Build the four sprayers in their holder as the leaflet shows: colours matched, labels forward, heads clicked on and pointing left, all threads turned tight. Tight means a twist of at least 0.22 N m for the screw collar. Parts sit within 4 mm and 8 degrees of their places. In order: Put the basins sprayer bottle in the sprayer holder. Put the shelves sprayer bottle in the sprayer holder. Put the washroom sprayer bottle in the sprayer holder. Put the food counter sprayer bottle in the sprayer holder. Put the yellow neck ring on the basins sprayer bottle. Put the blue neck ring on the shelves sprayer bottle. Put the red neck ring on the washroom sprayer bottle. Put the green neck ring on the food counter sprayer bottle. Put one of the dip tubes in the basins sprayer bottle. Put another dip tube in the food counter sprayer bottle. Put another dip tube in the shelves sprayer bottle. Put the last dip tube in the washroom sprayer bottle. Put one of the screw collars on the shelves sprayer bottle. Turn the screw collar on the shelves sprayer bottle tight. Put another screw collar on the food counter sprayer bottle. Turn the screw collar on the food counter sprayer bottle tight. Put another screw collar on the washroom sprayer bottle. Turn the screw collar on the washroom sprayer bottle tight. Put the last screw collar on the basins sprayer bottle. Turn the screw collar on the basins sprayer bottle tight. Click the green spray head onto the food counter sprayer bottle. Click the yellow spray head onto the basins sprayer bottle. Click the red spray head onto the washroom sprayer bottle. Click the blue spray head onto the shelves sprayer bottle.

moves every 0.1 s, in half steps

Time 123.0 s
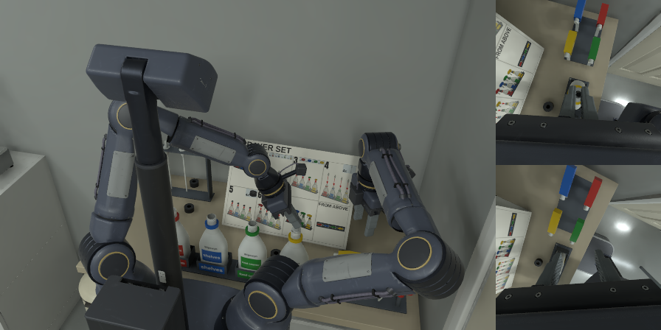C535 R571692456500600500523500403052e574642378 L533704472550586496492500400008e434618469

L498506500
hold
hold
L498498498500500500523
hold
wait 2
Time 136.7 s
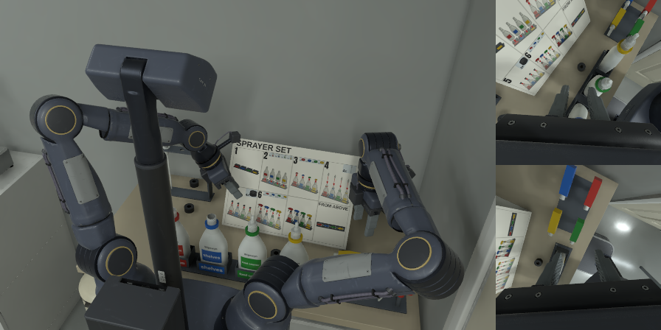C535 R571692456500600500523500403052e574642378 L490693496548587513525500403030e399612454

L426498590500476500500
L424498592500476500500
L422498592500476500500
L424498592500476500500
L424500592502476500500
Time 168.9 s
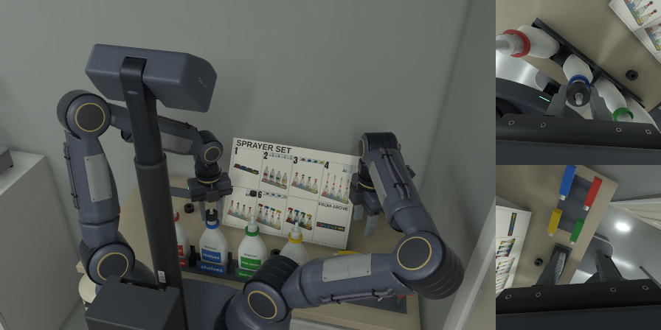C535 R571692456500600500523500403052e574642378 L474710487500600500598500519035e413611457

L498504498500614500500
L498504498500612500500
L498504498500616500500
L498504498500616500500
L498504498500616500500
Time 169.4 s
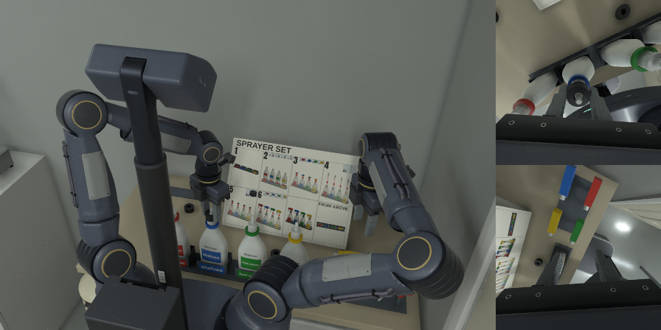C535 R571692456500600500523500403052e574642378 L474710487500600500564500423035e411613461

L498504498500616500500
L498504498500616500500
L498504498498614500500
L498504498498616500500
L498504498498614498500
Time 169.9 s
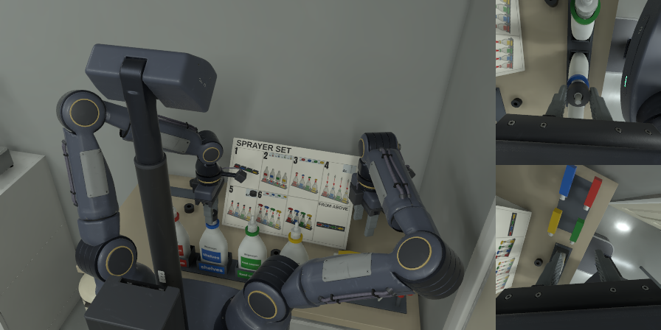C535 R571692456500600500523500403052e574642378 L474710487500600500463500407035e408614465

L498502498498614498500
L496504497500616500500
L496504497500616500500
L496504497500614500500
L496504497500616500500
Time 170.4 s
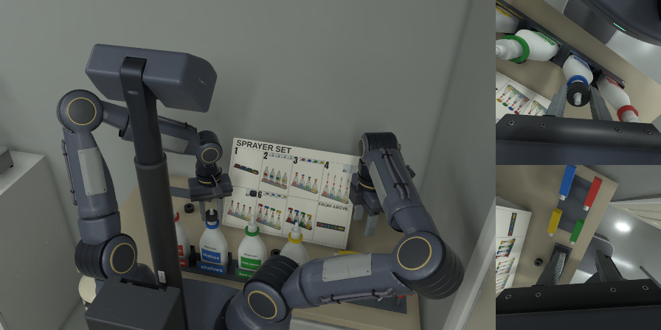C535 R571692456500600500523500403052e574642378 L474710487500600500401500488035e406617470

L496504497500616500500
L496504499500606500500
L496502499500568500500
hold
L498502498
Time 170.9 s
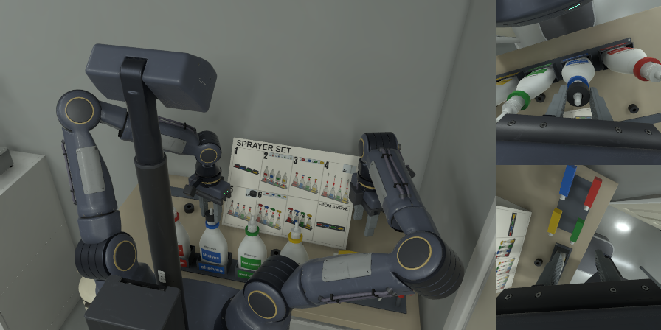C535 R571692456500600500523500403052e574642378 L474710487500600500418500557035e404619473

hold
hold
L498500498
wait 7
L498498498500500500511
hold
hold
hold
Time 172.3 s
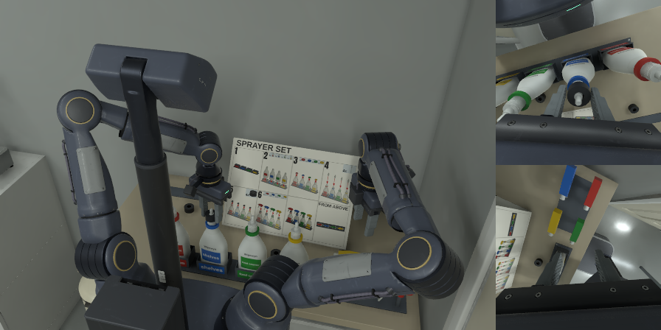C535 R571692456500600500523500403052e574642378 L474710486499600500418499557046e404619474

hold
L496502499500472500500
L496504499500428500500
L498502500500400500500
L498498500500394500500
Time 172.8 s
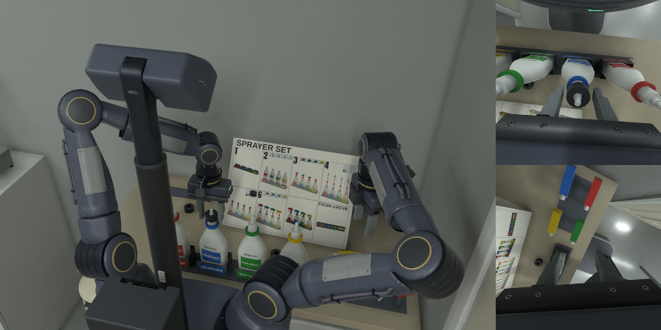C535 R571692456500600500523500403052e574642378 L474711487499600500401499515046e405618471

L498498500500394500500
L498500498500392500500
L498500498500392500500
L496498497502392500500
L496498497502394500500
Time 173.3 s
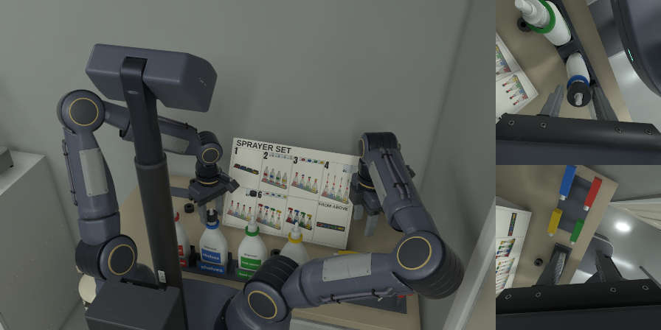C535 R571692456500600500523500403052e574642378 L474711487500600500435500424046e408615466

L498500500500392500500
L498500500500394500500
L498498500500392500500
L498498498500392500500
L498498498500394500500
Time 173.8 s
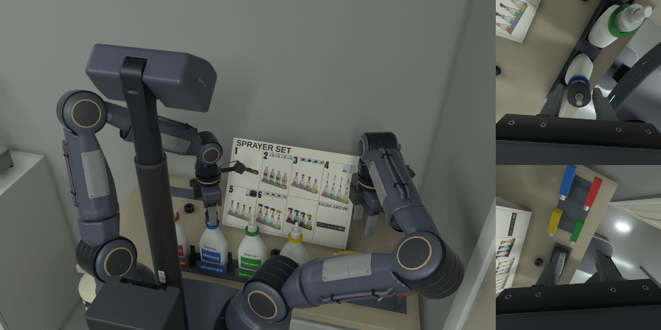C535 R571692456500600500523500403052e574642378 L474711487500600500531500405046e410613462

L498500500500392500500
L498500500500390500500
L496500497500394500500
L496498497502394500500
L498498498500392500500
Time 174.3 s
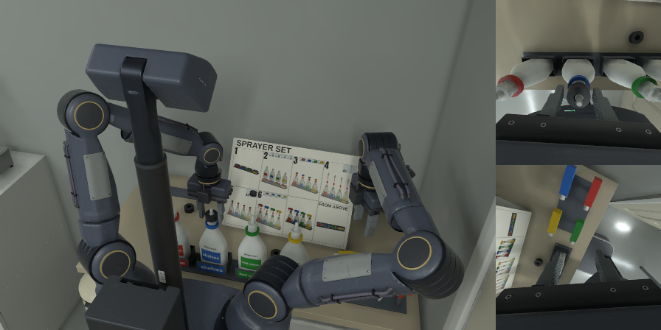C535 R571692456500600500523500403052e574642378 L474711487500600500597500477046e412612458

L498498500500394500500
L498500500500394500500
L498500498500394500500
L496500497500394500500
L496498499500392500500
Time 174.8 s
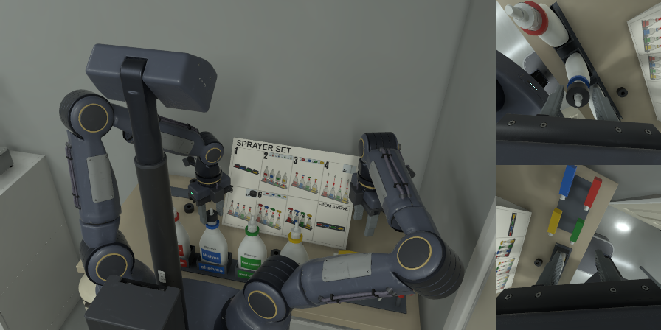C535 R571692456500600500523500403052e574642378 L474711487500600500571500571046e415611455

L498498500500422500500
L498498498502464500500
hold
L496500499500500500500
hold
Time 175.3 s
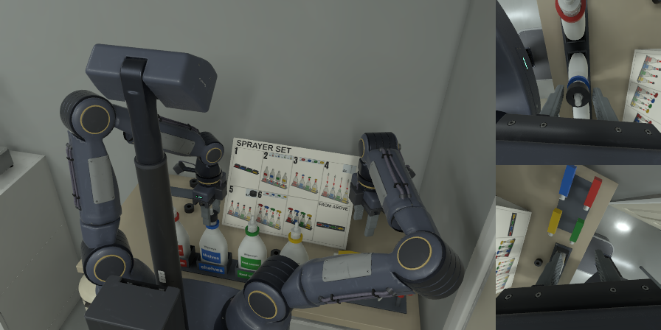C535 R571692456500600500523500403052e574642378 L474711487500600500541500591046e416610454

L498500500500500500460
L498498498500500500460
L498498498500500500460
L498498498500500498460
L498500500500502498490
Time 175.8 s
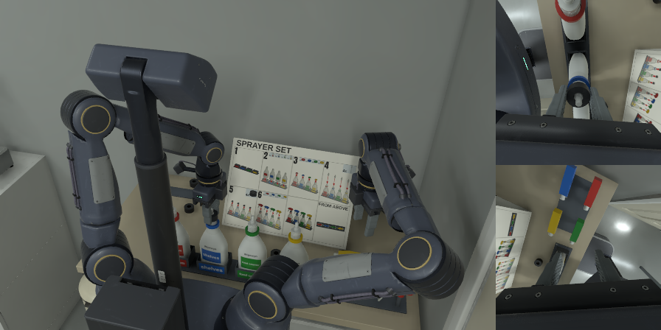C535 R571692456500600500523500403052e574642378 L474711487500600500541500591035e416610454

L496500499500532500490
L496500499500576500490
L496500499500604500500
L498500498500612500500
L498500498500616500500
